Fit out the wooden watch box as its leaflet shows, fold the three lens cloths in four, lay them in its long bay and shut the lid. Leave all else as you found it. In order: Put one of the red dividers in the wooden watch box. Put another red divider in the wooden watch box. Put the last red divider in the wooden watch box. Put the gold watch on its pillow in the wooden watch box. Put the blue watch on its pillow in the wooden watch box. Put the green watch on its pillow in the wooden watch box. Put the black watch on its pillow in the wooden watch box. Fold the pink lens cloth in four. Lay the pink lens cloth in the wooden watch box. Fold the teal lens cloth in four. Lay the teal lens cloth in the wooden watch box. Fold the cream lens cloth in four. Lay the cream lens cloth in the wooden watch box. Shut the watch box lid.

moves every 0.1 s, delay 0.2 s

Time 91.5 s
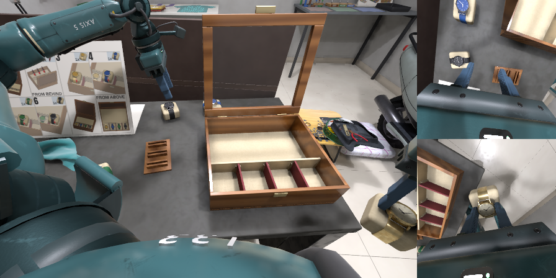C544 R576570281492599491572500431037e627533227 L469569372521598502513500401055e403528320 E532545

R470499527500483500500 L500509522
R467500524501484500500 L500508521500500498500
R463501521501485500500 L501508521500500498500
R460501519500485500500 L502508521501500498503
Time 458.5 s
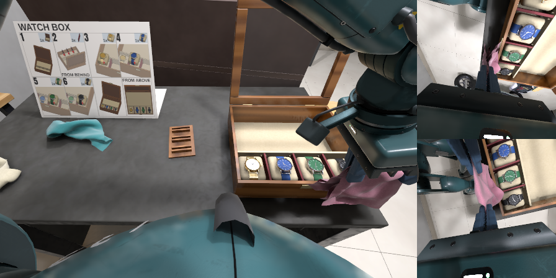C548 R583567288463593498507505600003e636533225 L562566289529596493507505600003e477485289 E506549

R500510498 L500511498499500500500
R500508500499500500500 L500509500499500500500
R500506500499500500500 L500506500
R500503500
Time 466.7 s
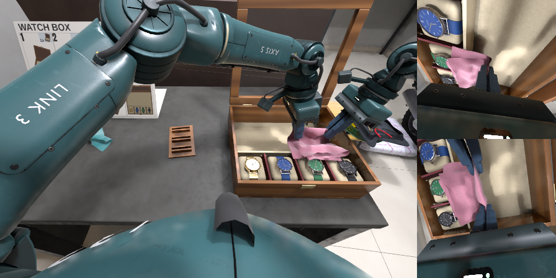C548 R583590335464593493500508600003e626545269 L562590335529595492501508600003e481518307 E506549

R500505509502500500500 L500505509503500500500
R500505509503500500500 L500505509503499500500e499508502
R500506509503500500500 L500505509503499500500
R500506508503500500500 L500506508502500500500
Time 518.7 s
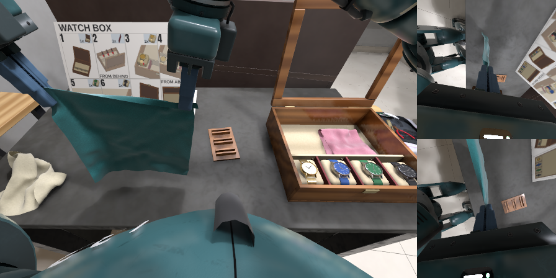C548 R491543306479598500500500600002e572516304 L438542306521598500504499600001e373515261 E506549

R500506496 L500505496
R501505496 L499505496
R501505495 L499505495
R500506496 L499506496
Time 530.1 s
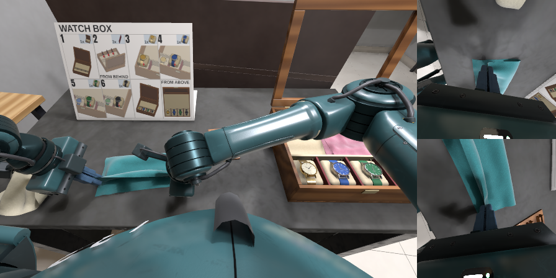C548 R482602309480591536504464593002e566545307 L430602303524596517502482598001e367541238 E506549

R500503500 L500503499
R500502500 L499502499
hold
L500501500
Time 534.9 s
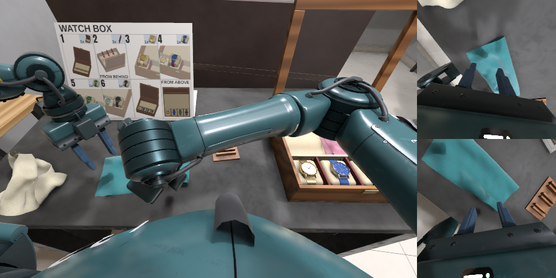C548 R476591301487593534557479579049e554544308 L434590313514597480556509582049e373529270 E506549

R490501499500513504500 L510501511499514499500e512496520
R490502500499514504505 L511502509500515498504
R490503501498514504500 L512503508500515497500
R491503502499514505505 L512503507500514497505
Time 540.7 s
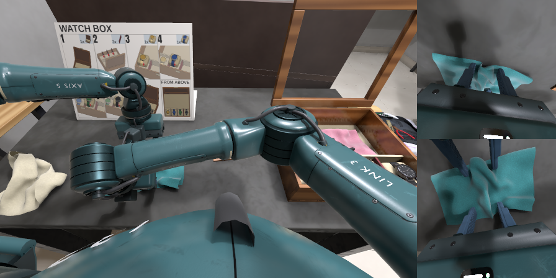C548 R458605305497593536599500510046e532554302 L456606325503596471600500510047e395532300 E506549

R499503500499500500490 L500504499500500500490
R500503500499500500490
R500503500500499500496 L500503500499500500497
hold
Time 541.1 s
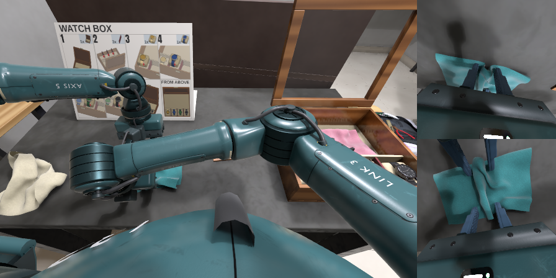C548 R458605304497593535599500510036e532553302 L456606325503596472600500510035e395532300 E506549

R500503500500500500490 L499503499500500500490
hold
R499503500499500501497
hold
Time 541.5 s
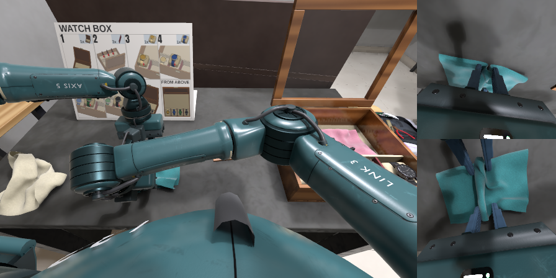C548 R458605304497593536599500510023e533553302 L456606324503596472600500510023e395532300 E506549

hold
R500503501500500500500 L500504499
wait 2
R499503500500500500504 L499503500
hold
R500503501499500500496
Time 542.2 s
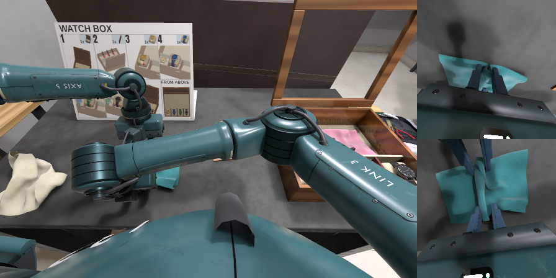C548 R458605304496593536599500510021e533554302 L456606325503596472600500510023e395532300 E506549

L500504499
hold
hold
hold
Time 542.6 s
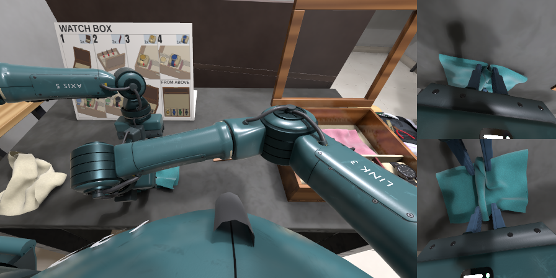C548 R458605304496594535599500510022e533554302 L456606325503596472600500510023e395532300 E506549

L500503500
R500504501500500500504
hold
R500503500
R500503500500500500496 L500504499
hold
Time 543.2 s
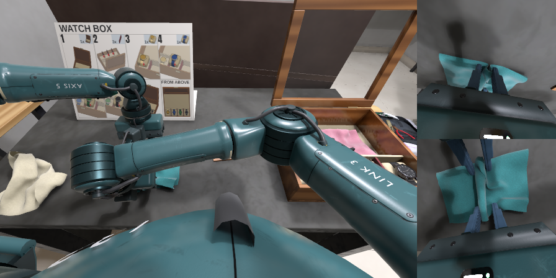C548 R458605305496593535599500510025e533554302 L456606325503596472600500510023e395532300 E506549

hold
L499503500
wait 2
L500504499
R500504501500500500504
R500503500
L500503500
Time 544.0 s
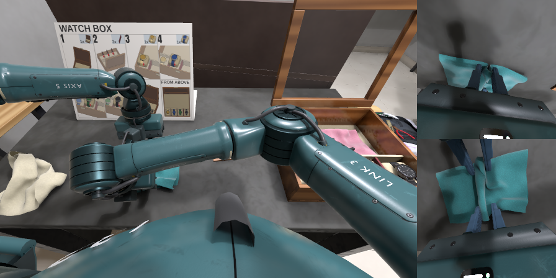C548 R458605304496593536599500510022e532553302 L456606325503596472600500510023e395532300 E506549

R500504501499500500496
hold
R500503500 L499504499
hold
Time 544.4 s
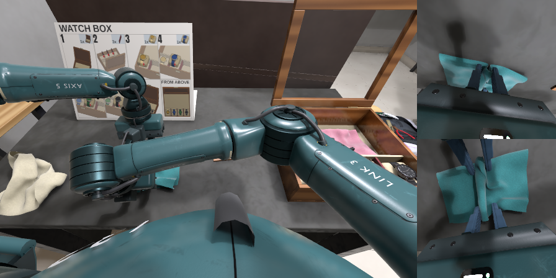C548 R458605305497593536599500510022e532553302 L456606325503596472600500510023e395532300 E506549

hold
L500503500
R500504500500500500504
hold
R500503500500500500496 L500504499
hold
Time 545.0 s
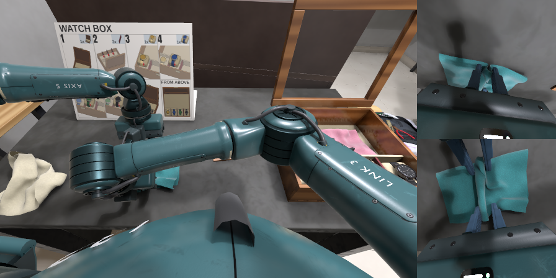C548 R458605304496593536599500510025e532553302 L456606325503596472600500510023e395532300 E506549

hold
L499503499
R500504501
hold
R500503500
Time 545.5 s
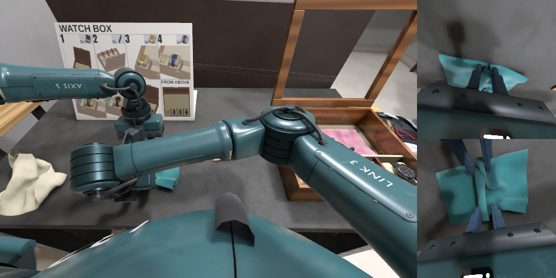C548 R458605304496593536599500510022e532553302 L456606325503596472600500510023e394532300 E506549

R500503500499500500504
L500504499
R500503501500500500497
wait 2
L500503499
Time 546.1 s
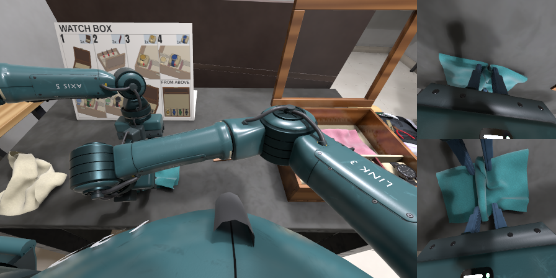C548 R458605304496593535599500510024e532553302 L456606325503596472600500510023e395532300 E506549

R500504500499500500490 L500503499499500500490
L500503499499500500490
R500503500500500501496 L499503500499500500491
L499504500
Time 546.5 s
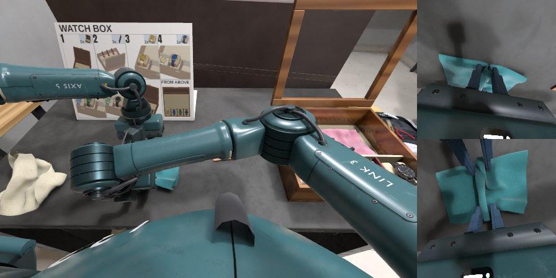C548 R458605305497593535599500510014e532553302 L456606325503596472600500510019e395532300 E506549

R500503500500500500494 L500504499500500500495
R500504500499500500494 L499504500500500500495
hold
R499503500
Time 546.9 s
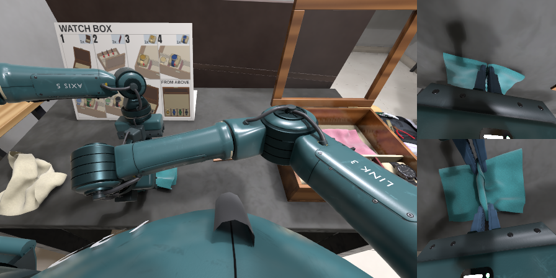C548 R458605305496593536599500510008e533553302 L456606325503596472600500510003e395532300 E506549

L499503500
hold
hold
hold
L500504499
hold
hold
L499503500
R499504500
hold
R500503500 L499504499
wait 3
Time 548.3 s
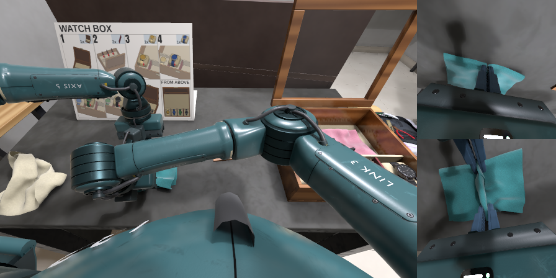C548 R458605304496593535599500510008e533554302 L456606324503596472600500510003e395532300 E506549

L499503500
R499504500
L500504499
hold
R499503500
hold
L499503500
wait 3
L500504499
hold
hold
R500504500 L499503500
hold
hold
R500503500 L500504499
hold
hold
L499503500
hold
R499504501
L500504499
R500503500
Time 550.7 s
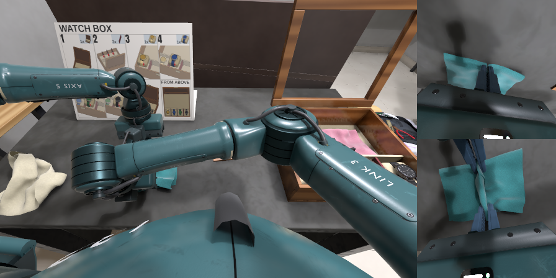C548 R458605304496593535599500510008e533554302 L456606325503596472600500510003e395532300 E506549

hold
hold
L499503500
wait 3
L500504499
R500504500
hold
hold
R500500501 L499500500
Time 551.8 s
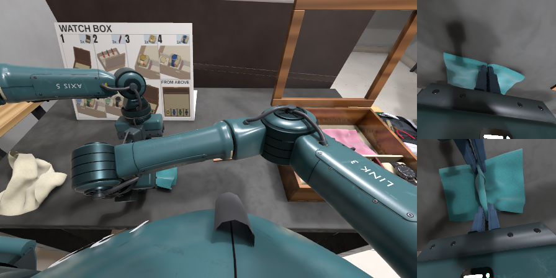C548 R458605305496593535599500510008e533554302 L456606325503596472600500510003e395532300 E506549

R500497501 L499496500
R500491500 L500491500
R500486499 L501486499
R499485500 L500485500
R499486501 L500485500
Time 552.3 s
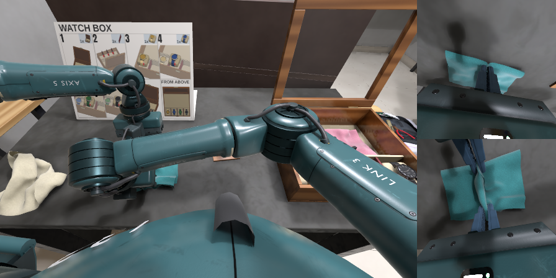C548 R458603304496594535599500510008e533553302 L456603324503596471600500510003e394531300 E506549

R500486500 L500486500
R500486500 L500486500
R500489500 L500489500
R500493500 L500493500
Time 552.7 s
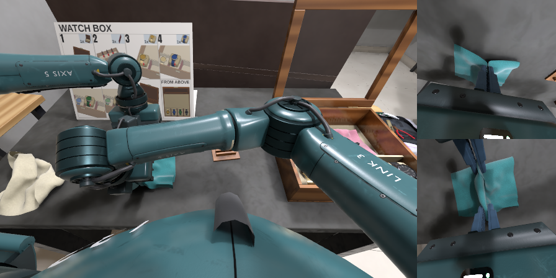C548 R458596304496594535599500510008e533550302 L456597324503596471600500510003e394529299 E506549

hold
R500499500
hold
L500500500
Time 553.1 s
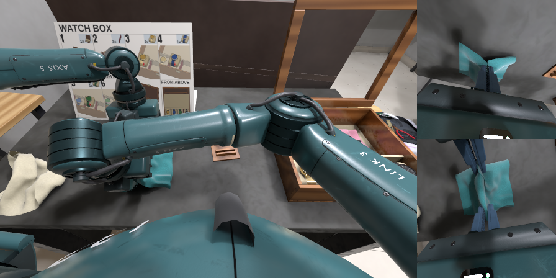C548 R458594304496594535599500510008e532548303 L456594324503596471600500510003e393528299 E506549

R500500500 L500499500
R500496500 L500495500
R500490500e500487502 L500490500
R500485500e500478503 L500485500
R500481500 L500481500
R500479500e499481501 L500479500
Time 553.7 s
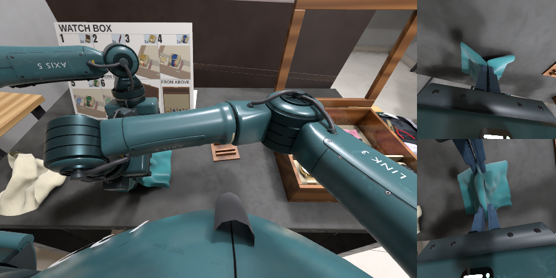C548 R458591305496594535599500510008e532543303 L456591324503596471600500510003e393526298 E506549

R500479500e499476501 L500479500
R500480500e500472500 L500479500e500495499
R500480500e500473499 L500479500e500491498
R500479500e500478499 L500479500e501489498
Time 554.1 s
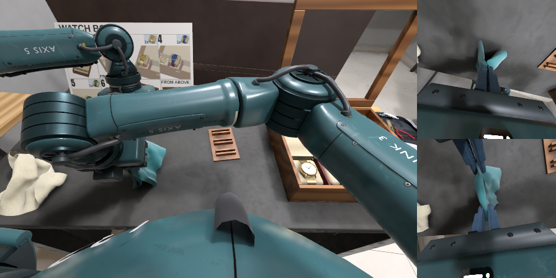C548 R458583305496594535599500510008e532537304 L456583324503596471600500510003e393524297 E506549

R500479500e500480498 L500480500
R500484500500499499500e501483498 L500485500
R500490500e500487498 L500490500
R500496500500500500500e501492499 L500495500
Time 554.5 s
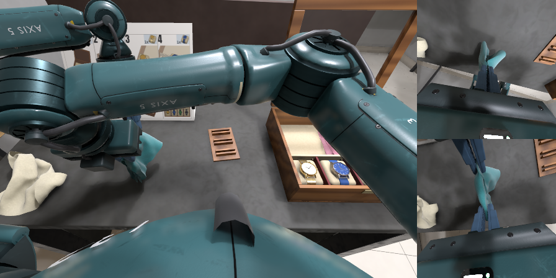C548 R458574304496594535599501510008e532526303 L456574324503596471600500510003e393520297 E506549

hold
hold
hold
hold
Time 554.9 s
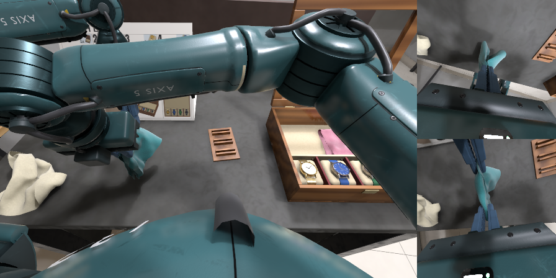C548 R458571304496594535599500511008e533522303 L456572324503596471600500510003e393519297 E506549

hold
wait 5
R510498498500497501500 L508498498500497501500
R521495496500494501500 L516496495500493501500
R532493494499491502500 L526493492500490502500
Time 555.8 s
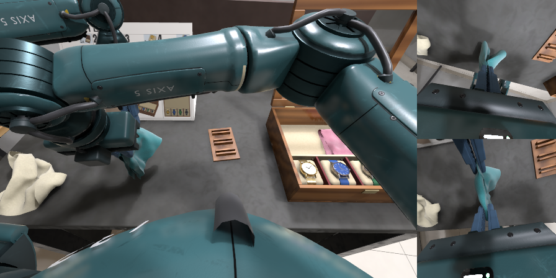C548 R458571304496594535599500511008e533522303 L456572324503596471599500510003e393519297 E506549

R538492492499488502500 L531492490499489502500
R542492492499487502500 L533491489499488502500
R543492491499487502500 L534492488499487502500
R543492491498486502500 L534493487499486503500
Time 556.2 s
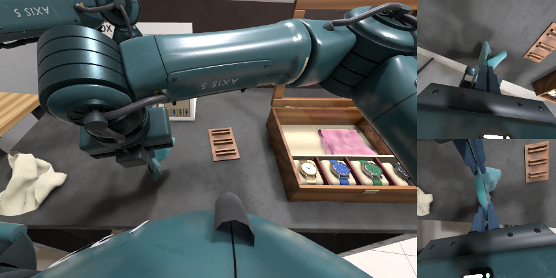C548 R473568302488593534597503526008e547522306 L467569321504596471597503525003e398516300 E506549

R543493492498486502500 L535493487498486503500e522487509
R544494492498486502500 L535493487498485502500e523486508
R544494491498485502500 L534494486498485502500
R544494492498485502500 L535494485498485502500
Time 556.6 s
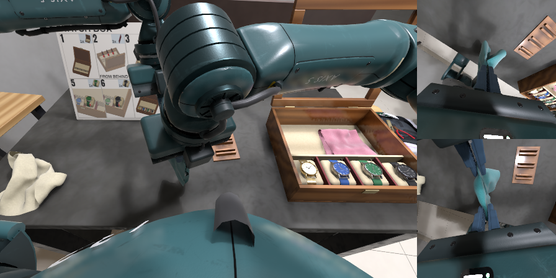C548 R491565298478593528589508544008e570524307 L482565316506595470589508544003e407512305 E506549

R544495492498485502500 L535495485498485502500
R543495492498486502500 L535495485498486502500
R543495492498486502500 L535495485498486502500
R543497491497486501500 L535496484498486502500
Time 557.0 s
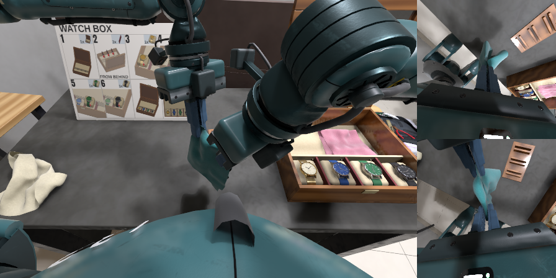C548 R512562294468593519575512565008e601531296 L499563309510595470576513564003e421506309 E506549

R543498491497486501500 L535497484498486502500
R541499491497486502500 L535498483497486502500
R540500491497487502500 L535499483497487502500
R540500491496487501500 L535500483497487501500
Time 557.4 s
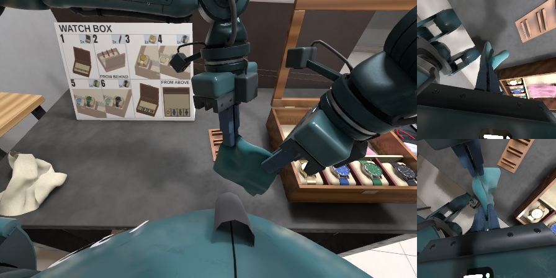C548 R528561291463592510562516577008e616536283 L512562303513594469562517577003e430503310 E506549

R541500491496487501500 L535500483497487501500
R540500491497487501500 L535500483497488501500
R539501491497488501500 L534501483497488502500
R537502491497489501500 L533502484497489501500
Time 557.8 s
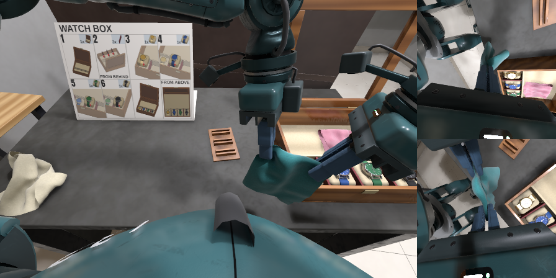C548 R546561287460592498546522586008e630539262 L528561296516593468546522586003e443500310 E506549

R534503492497491501500 L531503486497491501500
R531504492497493501500 L529504487497493501500
R530506493497494501500 L528505488497494500500
R529506493497494500500 L527506489498495500500
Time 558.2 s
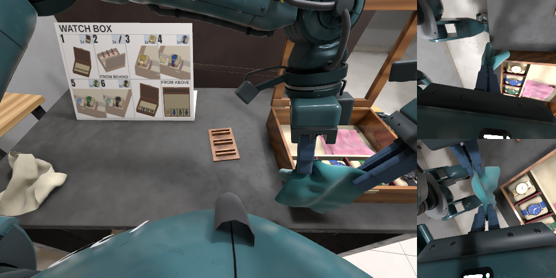C548 R561562284459590489532526591008e635538244 L542562290519592467532526591003e456499308 E506549

R528506493497494500500 L526506490498495500500
R525507493497495500500 L524507490498495500500
R521509494498496500500 L520509492498496501500
R516511496499497500500 L515511495498497501500
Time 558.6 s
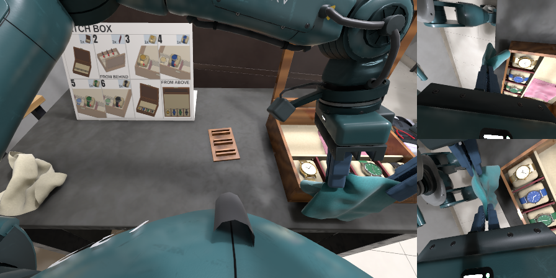C548 R573565281459589482524530592008e636535232 L553565285521591465525530592003e467501306 E506549

R512513498499499500500 L511513497
R508514499499499500500 L508514498499499499500
R506514499499499500500 L507514498
R506514499 L506513499499499500500
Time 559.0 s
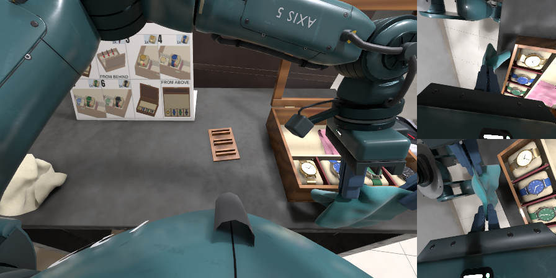C548 R580569279459589479521532592008e636533226 L559570283521591464521532592003e474504305 E506549

R505512499 L505511499
R504509500499500500500 L503509499
R503506500 L502507499500499500500
R501504500 L501504500
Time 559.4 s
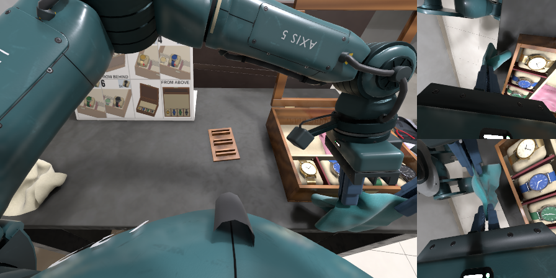C548 R582575279459589477520533592008e636532224 L562575282522590463521533592003e477507305 E506549

hold
R500500500
hold
hold
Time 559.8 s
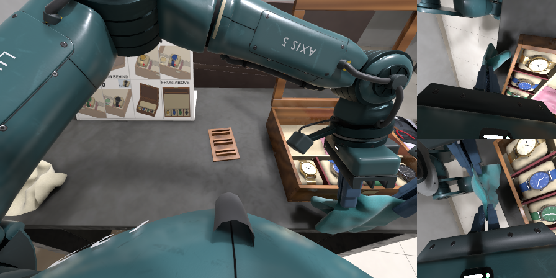C548 R582576279459588477520533592008e636532224 L562577282522590463520533592003e478508305 E506549

R500500504501499500500 L500500503
R500501508501498500500 L500501506501499500500
R500502512501497499500 L500502510502497500500
R500503514502497499500 L500502512502496500500
R500502515503497500500 L500502513502496499500
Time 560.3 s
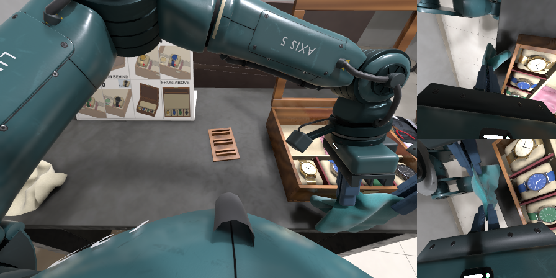C548 R583576280460589477519532593008e636533226 L562577284522590463519533593003e478508305 E506549

R500502515502496500500 L500503513502497499500
R500502516502497499500 L500503513502497500500
R500503516502497500500 L500502514502497500500
R501502515502497500500 L500502514503497500500
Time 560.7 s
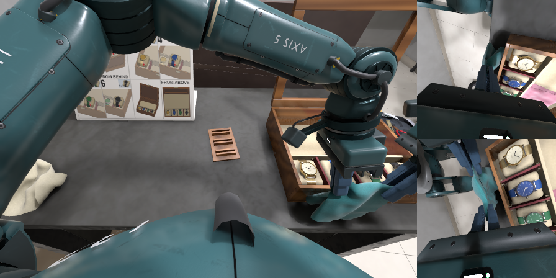C548 R583577287461590478514530595008e636537232 L562578289525591468514530594003e476508306 E506549

R500502515502497500500 L500502514503497500500
R500502516503498499500 L500502514502497500500
R500502516503498499500 L500501514502498500500
R500501515502498500500e498501514 L500501514502498500500
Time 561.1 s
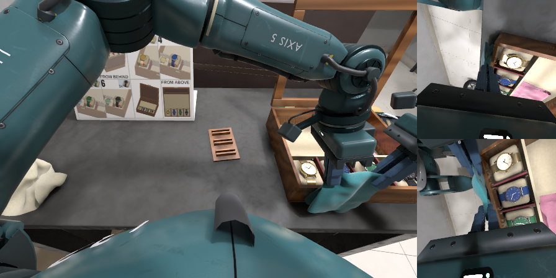C548 R583578293463590478510527596008e636540239 L562579295526592472510526596003e476507306 E506549

R500502515502498500500e498503512 L501502514502498499500
R500502516503499500500e497504513 L500502515502498499500
R500502516502499500500 L500502515502498500500
R500502516502499500500 L500502515502498500500
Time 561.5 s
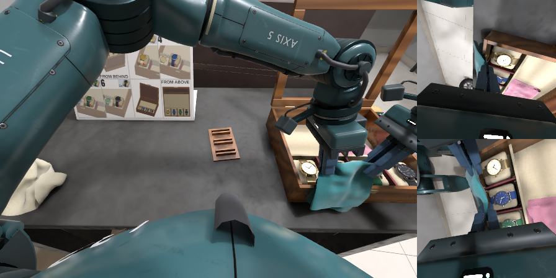C548 R583579300464591481507523597008e635542245 L562579301527593475507523597003e475508306 E506549

R500503515502498500500 L500503514502499500500
R500503515502499500500 L500502514502499500500
R500502516502499500500 L501502515503499500500
R500503516502499500500 L501503515
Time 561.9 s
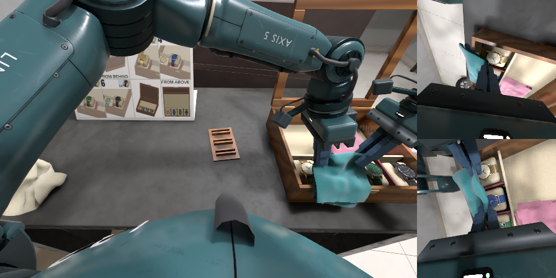C548 R583580307464592483505520598008e633544250 L562580307528594479505521598003e475509307 E506549

R500504515502499499500 L500504515502499500500
R500504515502499500500 L500505514502499500500
R500504515502499500500 L500504514502499500500
R500505515502500500500 L500504514502499500500
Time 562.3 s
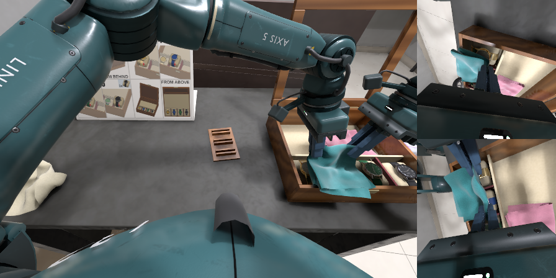C548 R583581313464592484503518598008e632546255 L562582314528594482504518598003e476510307 E506549

R499505515502500500500 L500505515502499500500
R500504514502500500500 L501505514502499500500
R500504512502499500500 L501504512
R500503509 L500502509502500500500
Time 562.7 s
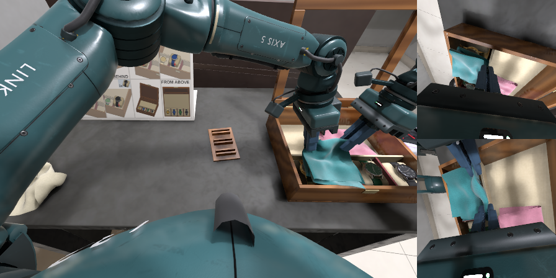C548 R582583320464592487502515599008e630547260 L562583320528595485503515599003e477512308 E506549

R500502507501500500500 L500502507
hold
hold
R500500500
